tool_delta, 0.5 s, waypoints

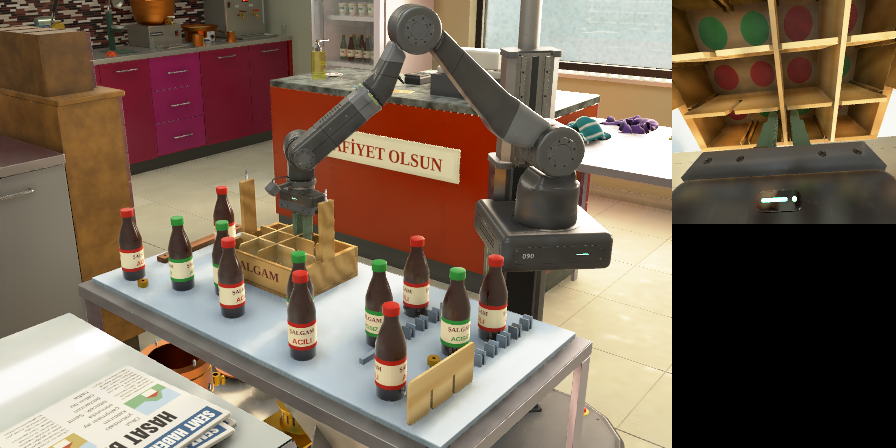R -90 637 1654, 0 100 0, -74 0 67, 18. Base. Camera 724, -1 34 94, 100 2 0

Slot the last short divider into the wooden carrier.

R505487416 B500500500
